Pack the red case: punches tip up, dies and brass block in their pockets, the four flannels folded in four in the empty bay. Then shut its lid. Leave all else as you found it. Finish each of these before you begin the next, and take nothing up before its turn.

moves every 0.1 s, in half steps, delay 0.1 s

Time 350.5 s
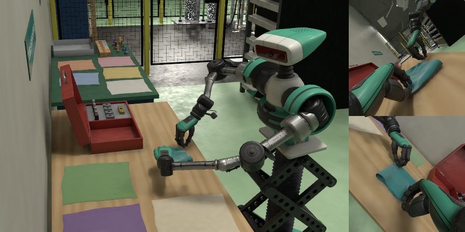C524 R516731677496600497414495449003t515537624i524555625m506556625r490540566l478539559e559669774 L495733640495581558507558419004t515463624i523444625m506444625r490460566l479461560e576693586

hold
Lt499509503
R500500500
R496494501500502500500t500494500i500507500m500507500
R486486499502504500500t500488500i500512500m500512500
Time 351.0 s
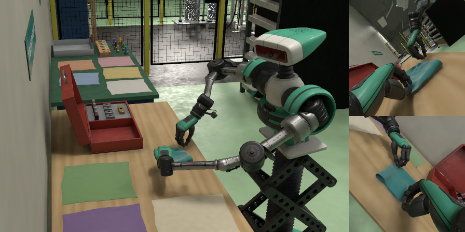C524 R516730677496600497414495449004t515537624i524556625m506556625r490540566l478539559e559668774 L495733640495581558507558419003t515462625i523444625m506444625r490460566l479461560e576693585

R474474498502506500500t500483500i500517500m500517500
R464462498500508500500
R459456499500508500500 Lt499510501
R464460498500508500500 L500506500
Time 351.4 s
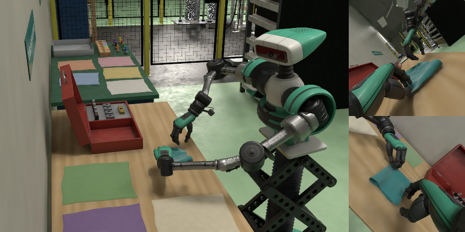C524 R511725677495600498412495453035t515522624i524572625m506572625r490540566l478539559e557667773 L495733640495581558507558419003t515462625i523444625m506444625r490460566l479461560e576693585

R472470498500506500500
R480478498500506500500
R486484499 Lt499509502
hold
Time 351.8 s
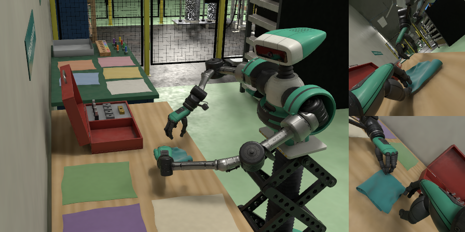C524 R506719677495600498410495456040t515520624i524574625m506574625r490540566l478539559e555666771 L494733640495582558507558419004t515463624i523444625m506444625r490460566l479461560e576693585

hold
hold
L501484496496500499500t500516501i500493500m500493500
L502468490492498498500t500523501i500488500m500488500
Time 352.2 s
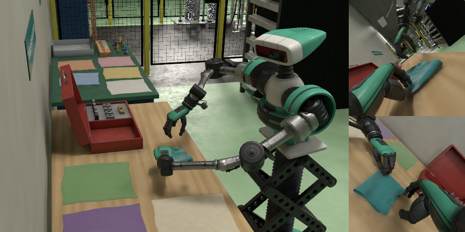C524 R505718677495600498410495458040t515519624i524574625m506574625r490540566l478539559e554666771 L495733640495582558507558419004t515463624i523444625m506444625r490460566l479461560e576693585

R500500500 L502450480490496500500t500524499i500487500m500487500
L505444470488492497500t500507499
L505450468487484495500t500495499
L504466472487474493500t500491500
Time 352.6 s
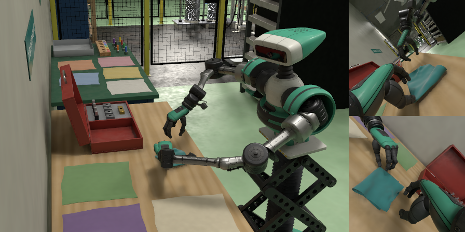C524 R505718676495600498410495457040t515519624i524574625m506574625r490540566l478539559e555666771 L495725636494585552511552415040t515486624i523431625m506431625r490460566l479461560e578691578

L504472472487470493500t500493500
L505472468485470493500e534478442
L504470464485470494500
L505468462487468495500
